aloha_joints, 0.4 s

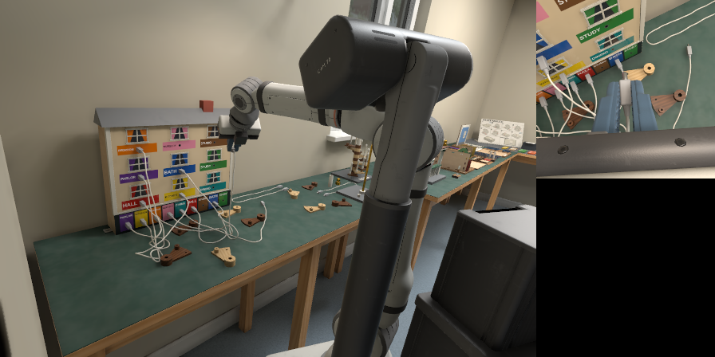R joints -34 -5 94 -27 56 41, 522 212 1043, 68 1 -73, 1 -100 0, 11. Torso joints 194. Base. Camera -331 391 1246, 89 -32 -32, -31 -95 9
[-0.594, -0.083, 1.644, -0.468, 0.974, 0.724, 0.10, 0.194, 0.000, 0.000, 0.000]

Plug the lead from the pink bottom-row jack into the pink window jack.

[-0.645, 0.016, 1.537, -0.283, 0.906, 0.427, 0.00, 0.194, 0.000, 0.000, 0.000]
